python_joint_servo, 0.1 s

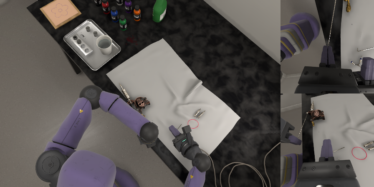R joints 50 19 -32 84 -97 68 -52, 454 19 59, 15 87 -47, 99 -17 0, 0. L joints 99 31 -97 110 85 -86 -29, 355 62 40, 2 5 -100, 95 -32 0, 1. Torso joints 233. Camera 222 -39 1034, 23 25 -94, 75 -67 1
right.servo_j([0.869, 0.333, -0.557, 1.458, -1.687, 1.193, -0.913])
right.gripper.move(0.000)
left.servo_j([1.722, 0.544, -1.691, 1.920, 1.480, -1.500, -0.511])
left.gripper.move(0.001)
torso.move(0.233)

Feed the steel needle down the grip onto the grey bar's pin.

left.servo_j([1.695, 0.549, -1.708, 1.916, 1.447, -1.478, -0.536])
left.gripper.move(0.002)
